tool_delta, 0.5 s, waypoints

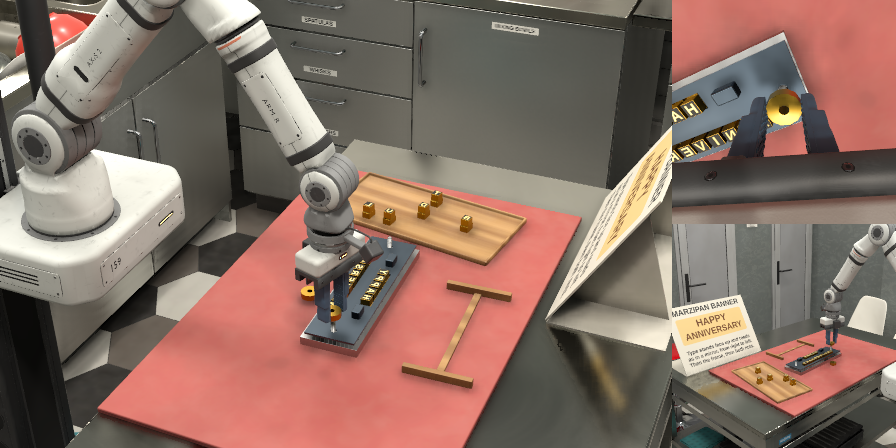R -26 1029 1395, 0 100 -1, -66 -1 -75, 28. Base. Camera 1982, -1 53 85, 100 2 0

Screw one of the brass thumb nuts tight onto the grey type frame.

R501499505500500500490
